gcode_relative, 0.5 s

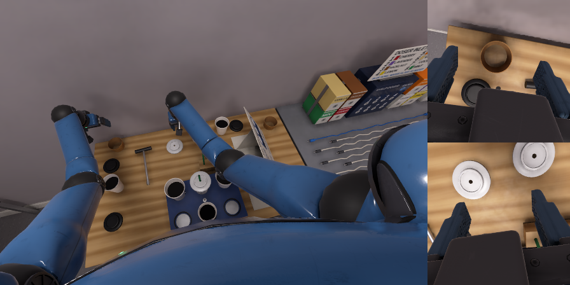R 634 2 197, 20 0 -98, 0 -100 0, 76. L 721 396 213, 44 0 -90, 0 -100 0, 94. Base. Head -14 60. Camera 95 -16 937, 48 -12 -87, -25 -97 0

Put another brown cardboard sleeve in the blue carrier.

T1 G91 G1 X-0.2 Y-0.2 Z-50.7
T2 G91 G1 X-0.2 Y-0.3 Z-50.8
